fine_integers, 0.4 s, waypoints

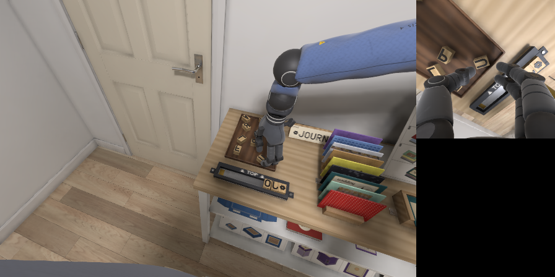R 644 40 67, 0 0 -100, -75 -66 0, 42, tips 0 -33 176, 15 32 178, -15 31 178. Base. Camera 129 31 664, 61 29 -73, 43 -90 0
64359,4024,6718,28622,-12900,-57,4160,0,-3281,17634,1517,3158,17833,-1517,3099,17817,0,0,0

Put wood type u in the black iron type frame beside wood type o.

65261,4342,6223,29297,-11486,11,4187,0,-3292,17630,1517,3132,17867,-1517,3093,17818,2,-3,1
